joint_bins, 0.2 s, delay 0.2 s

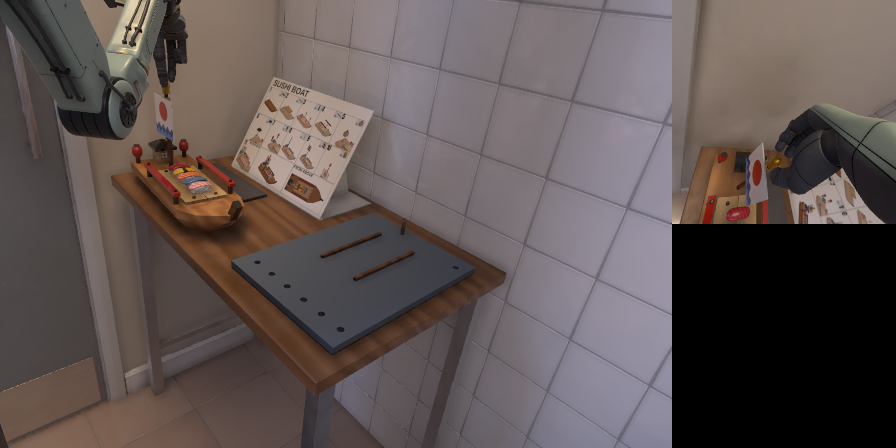R joints -65 26 106 8 -93 -9, 299 581 1131, 1 5 -100, 22 98 5, 28, tips 19 33 149, 31 79 150, 9 80 150, -13 48 79. Torso joints 790. Base. Camera 230 -644 1372, 38 80 -46, 92 -37 10

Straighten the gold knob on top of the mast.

140 124 127 133 129 119 62 128 128 128 128 128 128 128 128 128 128 128 128 128 128 128 128
